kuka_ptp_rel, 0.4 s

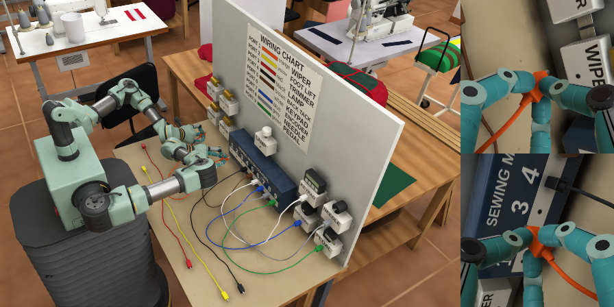R joints 91 5 -109 102 73 -127 -14, 612 -9 122, 87 -23 -43, -39 19 -90, 10, tips 0 -13 147, 13 2 144, -13 2 144. L joints 90 36 -112 114 55 -104 -34, 624 221 83, 81 26 -52, 48 20 85, 9, tips 0 10 146, 14 -3 144, -12 -3 144. Torso joints 293. Base. Camera -11 -1082 1287, 39 63 -68, 86 -51 2

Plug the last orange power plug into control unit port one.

R: PTP_REL {A1 -0.89, A2 -3.31, A3 2.00, A4 -11.30, A5 -3.61, A6 20.25, A7 -24.41}
R: GRIP(0.0)
L: PTP_REL {A1 2.31, A2 0.78, A3 -1.63, A4 -7.21, A5 -8.27, A6 22.93, A7 -20.20}
L: GRIP(0.0)
